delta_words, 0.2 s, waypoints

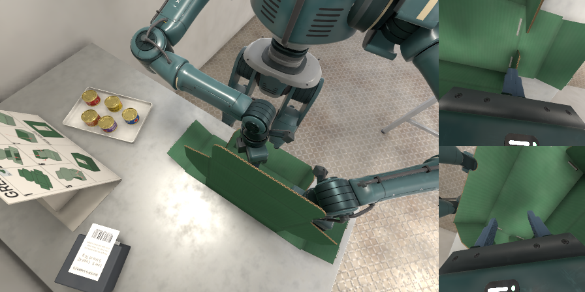R 133 582 239, 10 99 -8, 16 -10 -98, 64. L 240 582 75, -1 100 -2, 83 0 -55, 0. Base. Camera 670, 6 90 43, 100 -6 0

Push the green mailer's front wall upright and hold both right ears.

R up 2 away 14 tipaway 1 cw 9 tipleft 1 open 5 L right 3 down 10 away 1 tipaway 1 tipright 1
